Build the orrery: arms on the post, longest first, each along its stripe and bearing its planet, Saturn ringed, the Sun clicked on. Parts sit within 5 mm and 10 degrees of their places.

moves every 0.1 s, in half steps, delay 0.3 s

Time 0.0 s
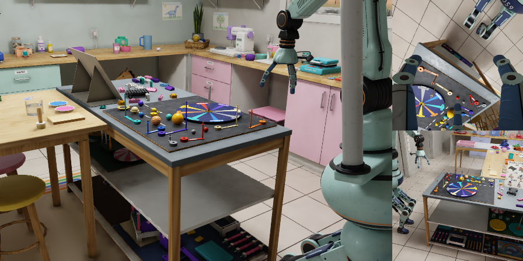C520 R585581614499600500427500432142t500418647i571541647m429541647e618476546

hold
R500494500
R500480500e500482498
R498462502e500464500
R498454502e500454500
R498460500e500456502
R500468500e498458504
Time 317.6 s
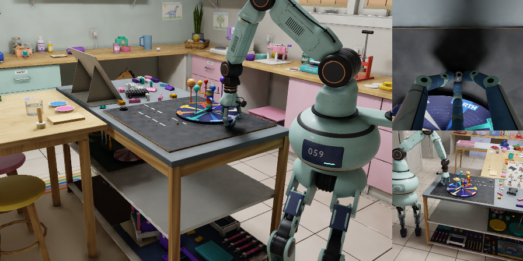C520 R539636655500600500400500494014t500483646i515510646m491505643e564498620

R502498500504532502500
R502498500506532500500
R502498498508532500500
R502498498510532502500
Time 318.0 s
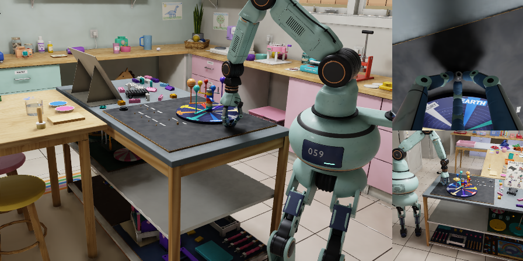C520 R539635655499600502402499518014t500483646i515510646m492505643e564497619

R504500498510532502500
R504500498512532500500
R502498498514530498500
R500498496516528496500
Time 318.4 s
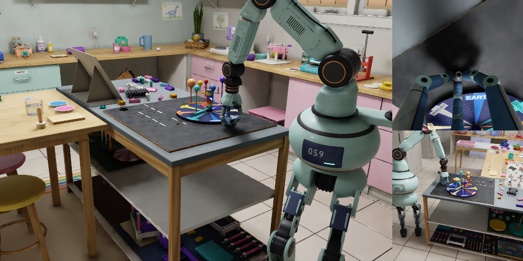C520 R540635655499600508409496541014t500483646i516510646m492505643e564496617

R500498496518528496500
R500500496522526497500
R500500496524524495500
R498500496524522495500
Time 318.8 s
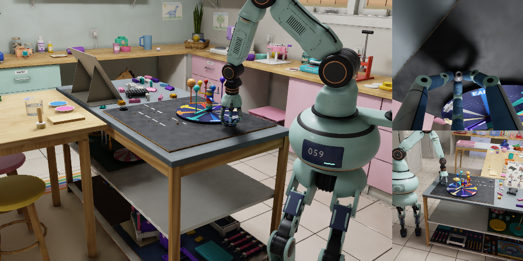C520 R540635655503598518420492560014t500483646i516510646m492505643e562495613

R498498498526520493500
R498500498530516491500
R498500496530514489500
R496500496530510489500
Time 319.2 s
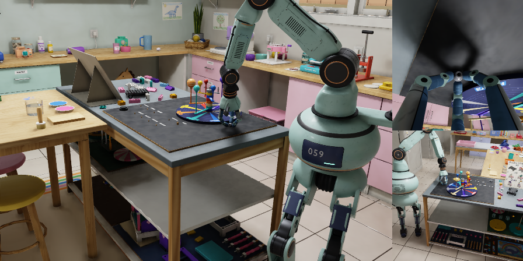C520 R541635654511594532432483571014t500483646i516510646m492505643e559497607

R496502496530508487500
R496502496526504489500
R498502496520502492500
R500500498514502494500
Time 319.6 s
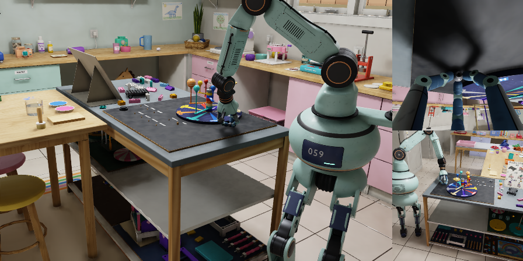C520 R540634654522584550437473573014t500483646i516510646m492505643e552502600

R500500498510500496500
hold
R500502500502500498500
R500500500
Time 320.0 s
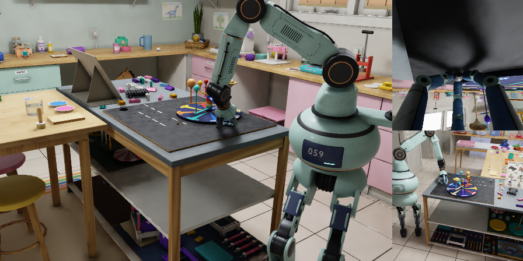C520 R540634654529573562437466570014t500483646i516510646m492505643e547508596

hold
hold
hold
R500504500506500496500t500505498i494491495
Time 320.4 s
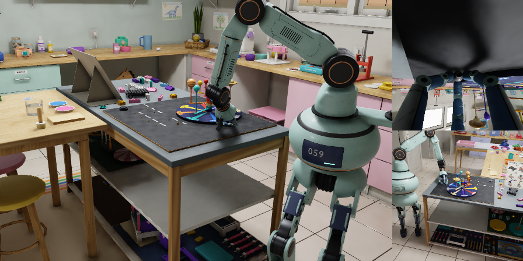C520 R540634654530571564437465569014t500483646i516510646m492505643e547509595

R498506498512500492500
R498506498510500492500
R498504498506500496500i494492496m499500500
hold
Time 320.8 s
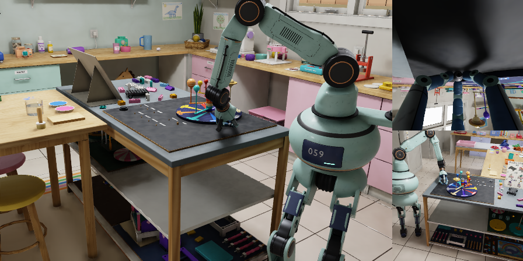C520 R540635654531569566436464568014t500483646i515509646m492505643e546510595

hold
hold
hold
hold
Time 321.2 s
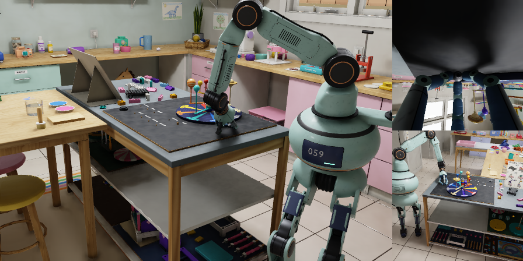C520 R540635653533565568435463566014t500483646i515509646m491505643e544513593

Rt500503499i497496498
Rt500501500i499500500
Rt500498500i502501500m498501500
Rt500495500i504501500m496502500
Rt500495500i504501500m495503501
hold
R500502500t500496500m498501500
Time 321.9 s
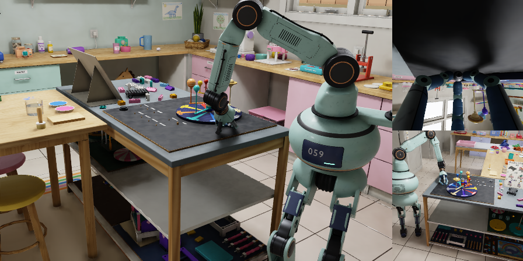C520 R540635653533565568435463566016t500482647i516511646m491505643e544513593

Rt500496501i502501500
Rt500495501
Ri503501500
R500500500
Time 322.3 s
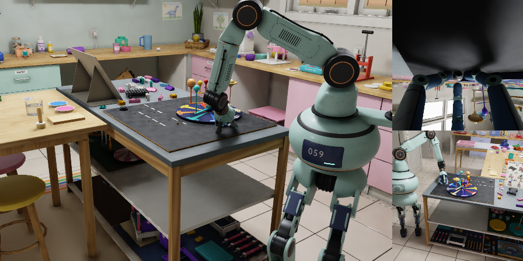C520 R540635653533565568435463566022t500480646i518511646m487508643e544513593

Rt500495502
Rt500495502i502501501
R502500500t500495502i502500501
hold
R500500500
hold
Rt500496502
Ri500499500
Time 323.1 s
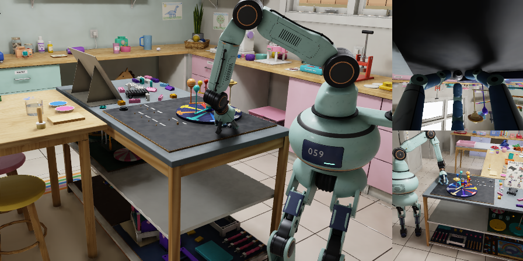C520 R540635653533565568435463566026t500477646i521512646m486508643e544513593

R498494496
R494482486i499500500
R492478484490490494500t500499500i498500500m499501501
R496484492474476483500t500502499i499500500m496502502
R502490500461462477500m495503503
R504494506453452473500t500502499m495503503
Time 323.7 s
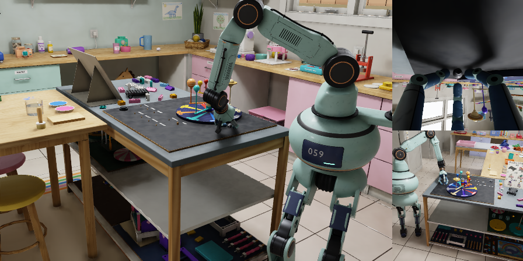C520 R539632651533565568434464566028t500473648i521512646m486508643e546509591

R504496508451446473500m496502502
R504496508453442477500i501500501
R506498508454438481500
R506498508456438483500m499501500
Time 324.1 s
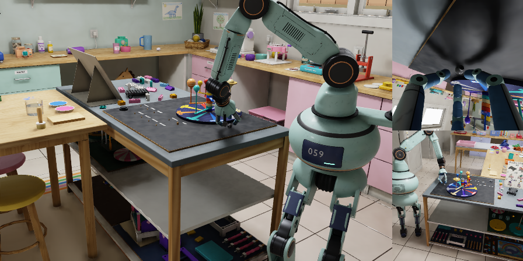C520 R539631651527577558415491553030t500475647i520512646m482510646e550503595

R506498508458438487500
R504500508462440491500
R504500508466440493500
R504500508468442497500
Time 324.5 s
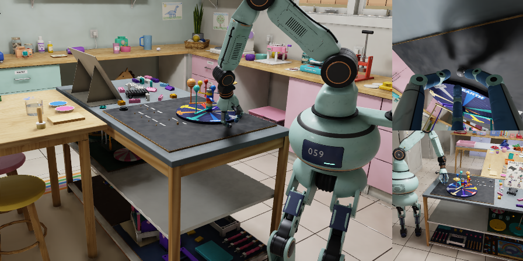C520 R540630652517591537402517503032t500476647i521512647m480512646e559495604

R504500508468440499500
R504500508470440501500
R504500506472442505500
R504500506476448507500
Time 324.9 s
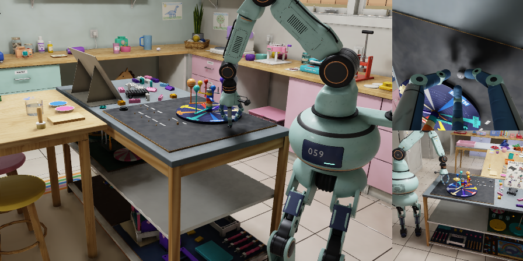C520 R540631654509597521409517462032t500476647i521512647m480512646e563493610

R504502504482458508500
R502502502488470506500
R502500502494484504500
R502500502498492502500
